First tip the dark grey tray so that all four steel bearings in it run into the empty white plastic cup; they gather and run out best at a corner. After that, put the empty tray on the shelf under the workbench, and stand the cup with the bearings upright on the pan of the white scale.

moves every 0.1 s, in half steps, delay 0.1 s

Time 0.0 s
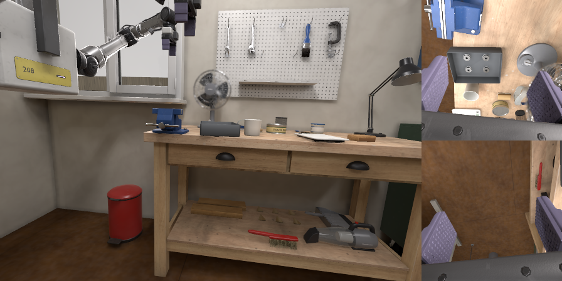C509 R476437420500600500513500599094e406406380 L438425528500600500513500599094e366394564

hold
R490500502
R472500504
R454500505
R444498506
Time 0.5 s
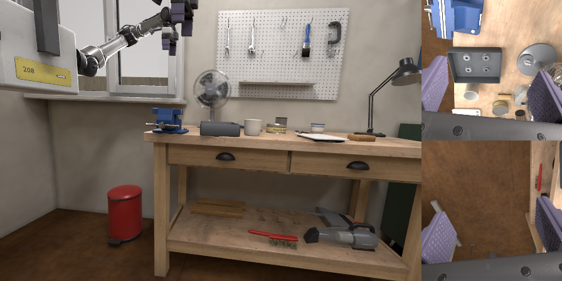C509 R472437421500600500513500599094e405404377 L438425528500600500513500599094e366394564

R440500507
R439500509
R443498509e475472469
R453498507
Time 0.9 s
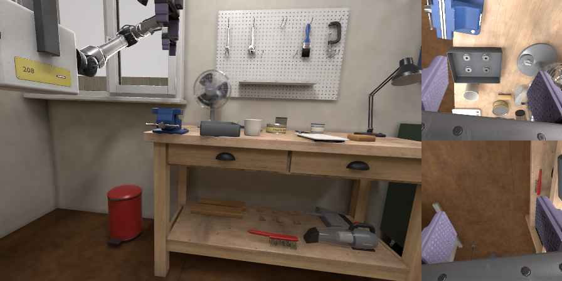C509 R459437422501600500513500599094e400398367 L438425528500600500513500599094e366394564

R468500505
hold
hold
hold
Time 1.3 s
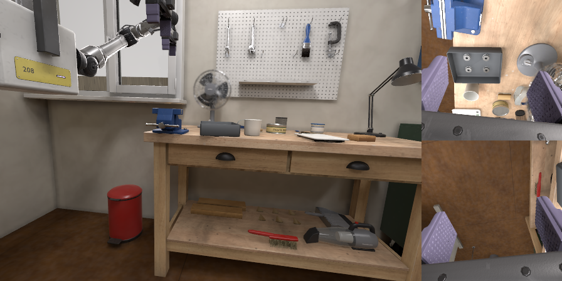C509 R453437423500600500513500599094e397395364 L438425528500600500513500599094e366394564

hold
B501500502
B503500507
B506500514
B509500521
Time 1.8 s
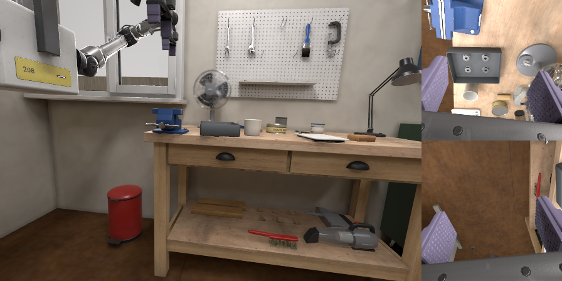C509 R454437424500600500512500599094e398395364 L438425529500600500512500599094e366394565

B512500528
B515499535
B519499542
B522499548
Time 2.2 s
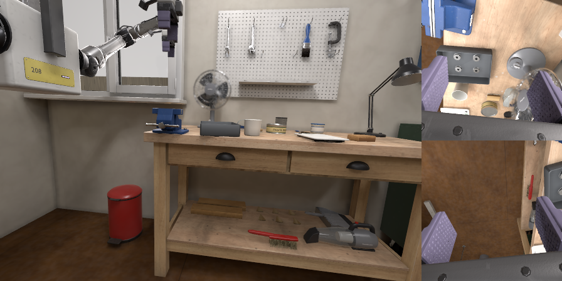C509 R459437434500600500504500600094e409395370 L435425538500600500504500600094e360394567

B525497554
B528495559
B531494564
B534492568
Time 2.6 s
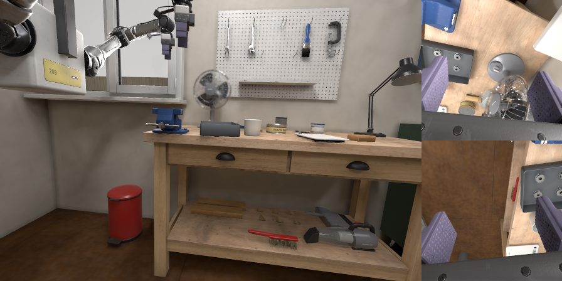C509 R469437454500600500488500599094e429395383 L428425552500600500488500599094e350394570

B536489572
R500500498 B538486576
B539483579
B540480581
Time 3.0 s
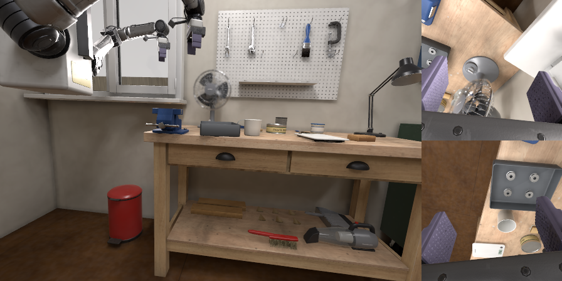C509 R478437480500600500467500594094e455395402 L417425567500600500467500594094e337394567

B540478582
B539474584
B537471585
B536469585
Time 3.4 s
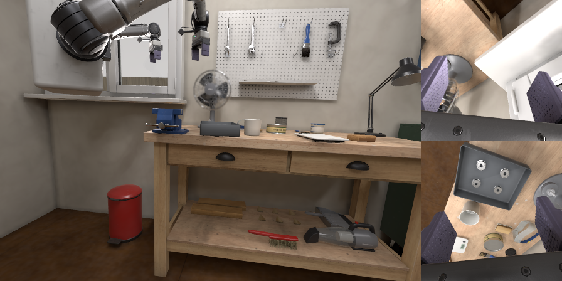C509 R483436507500600500445500583094e479395425 L402425577500600500445500583094e325394556

B534468584
B531466583
B527465580
B524465578
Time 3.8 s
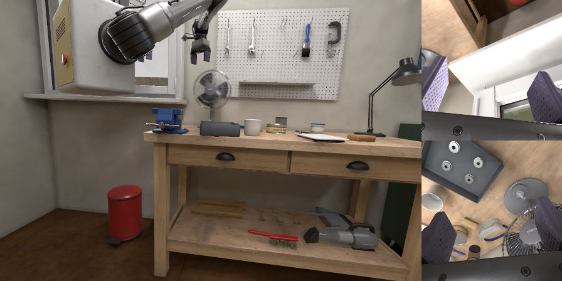C509 R481436530500600500426500567094e498395450 L385425577500600500425500567094e315394538

B520466575
B517468572
B515470567
B511471563
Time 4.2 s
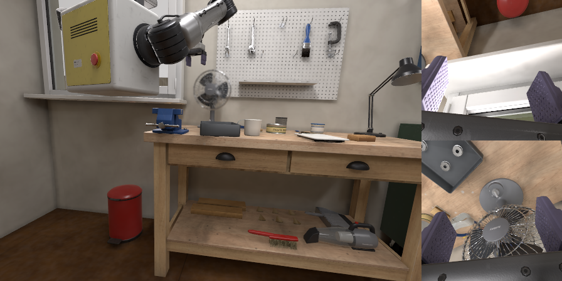C509 R473437544500600500412500548094e508395471 L369425569500600500412500548094e310394515

B508473558
B507477552
B505480546
B503483540
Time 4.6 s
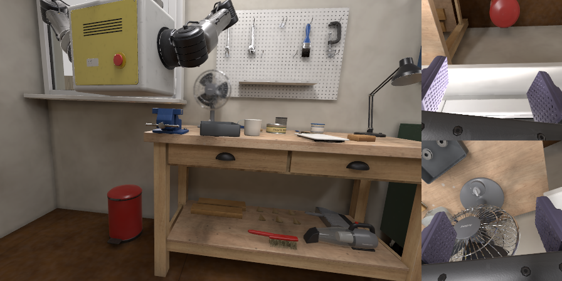C509 R464437552500600500405500532094e511395486 L357425557500600500405500532094e308394494

B503486534
B502488527
B501491520
B500495513
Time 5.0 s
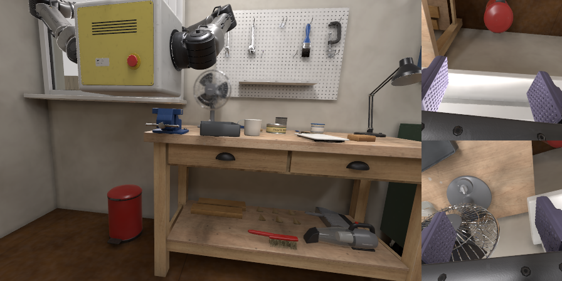C509 R457436555500600500402500522094e511395494 L350425549500600500402500521094e308394481

B500498506
hold
hold
hold
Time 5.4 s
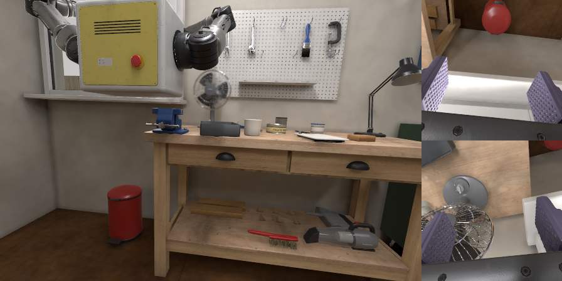C509 R455437555500600500402500519094e510395496 L348425547500600500402500519094e308394478

hold
hold
R508518489500498500497
R518536473500496500491
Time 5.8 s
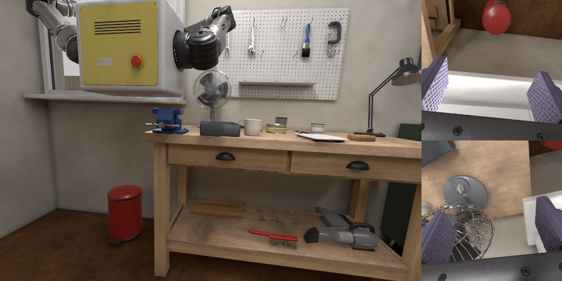C509 R455437555500600500402500519094e510395495 L349425547500600500402500519094e308394478

R528554459500494500500
R533564452500494500483
R538574446500492500500e562510480
R540578441500492500475e561512478
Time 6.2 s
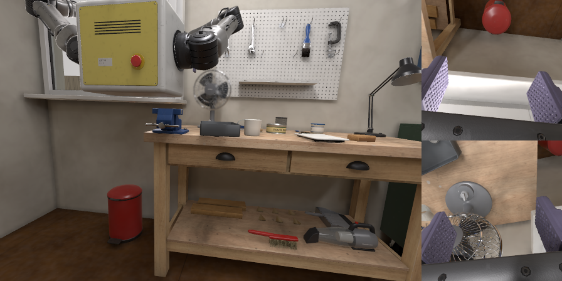C509 R460447548500600500401500515094e521397493 L349425547500600500402500519094e308394478

R542580441498492500500e560518481
R542580443498492500469e556522481
R540582445500492500500e550524484
R538584446500492500479e547528487
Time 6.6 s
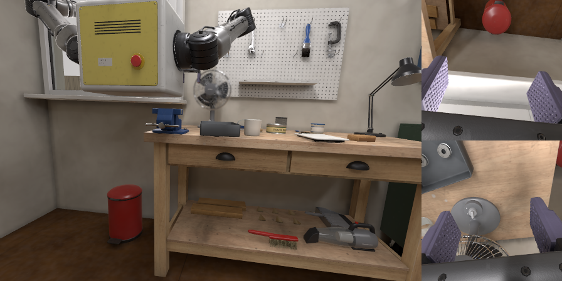C509 R469465535500600500400500509078e534400489 L349425547500600500402500519094e308394478

R535586448500492500500e541530492
R533588450498492500492e536532497
R533590452498492500500e532536499
R532590455500492500496e528538500
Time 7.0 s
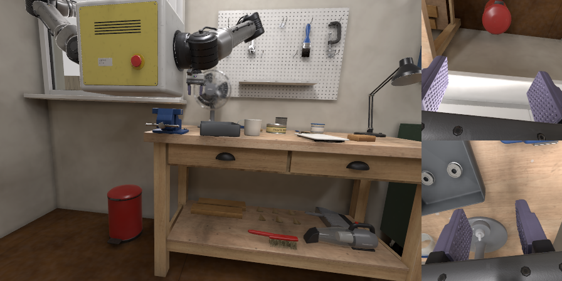C509 R477484524500600500400500503052e543406487 L349425547500600500402500519094e308394478

R530586457500494500500e529544502
R526578462500494500500e539562502
R523566468500494500500e536562500
R518552475e526552500
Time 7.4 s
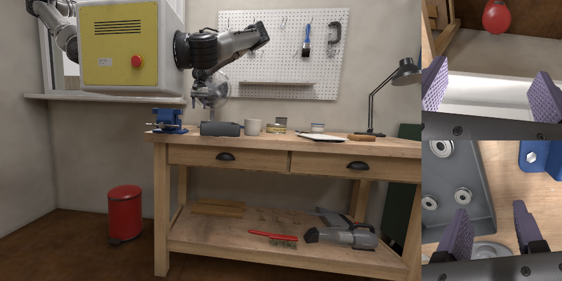C509 R483502514500600500400500498048e550417487 L349425547500600500402500519094e308394478

R510528486500498498500e516528500
R503508495500498500497
R500500500500500500500
hold
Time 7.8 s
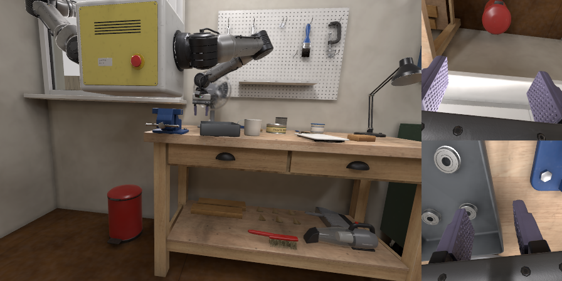C509 R486509511500600500400500496048e554424487 L348425547500600500402500519094e308394478

hold
hold
hold
R500516502
R500532502
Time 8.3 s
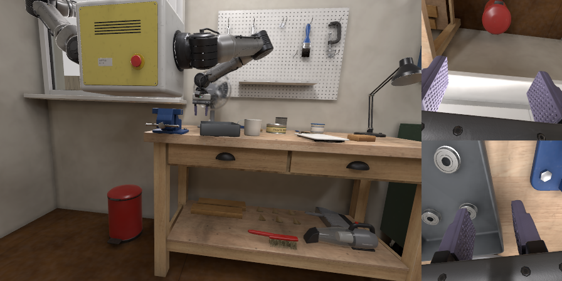C509 R486509511500600500400500496045e554424487 L349425547500600500402500519094e308394478

R500544500e500540514
R500548498e508554511
R500550500e507552509
R500548500e496538513
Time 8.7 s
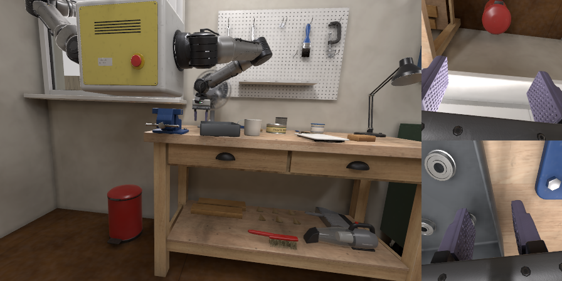C509 R486518511500600500400500496045e554432489 L349425547500600500402500519094e308394478

R500538500
R500528500
R500516500
R500506500
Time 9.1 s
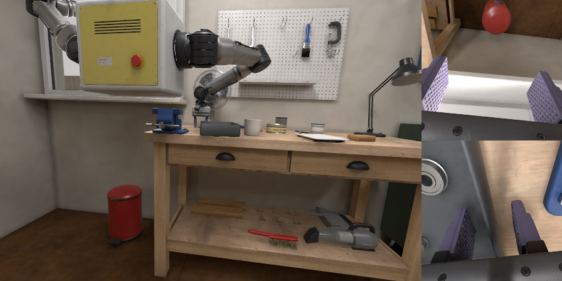C509 R486526511500600500400500496045e554439492 L348425547500600500402500519094e308394478

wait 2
R500500500500500500460
R500500500500500500460
R500500500500500500460
hold
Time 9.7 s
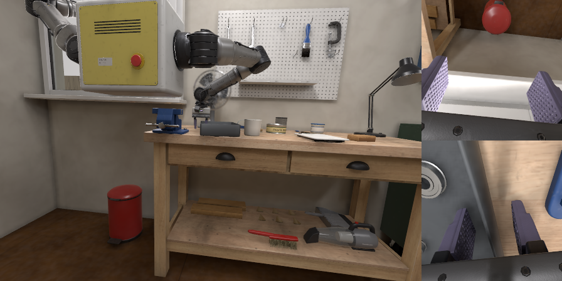C509 R486527511500600500400500496045e554439492 L349425547500600500402500519094e308394478

R500498500500500500462
hold
hold
hold
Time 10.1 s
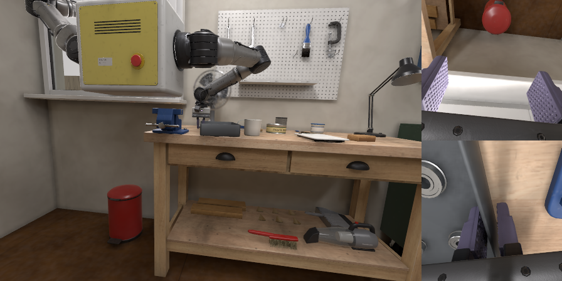C509 R486527511500600500400500496011e554439492 L349425547500600500402500519094e308394478

hold
hold
R500498500
R500482500498500500500
R498460502498502502500
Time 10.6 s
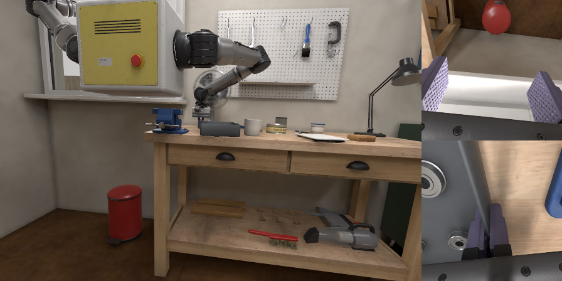C509 R486527511500600500400500496003e554439492 L349425547500600500402500519094e308394478

R497440507496508503500
R493426509493514505500
R488420514489520510500
R487420518488524514500e507466481
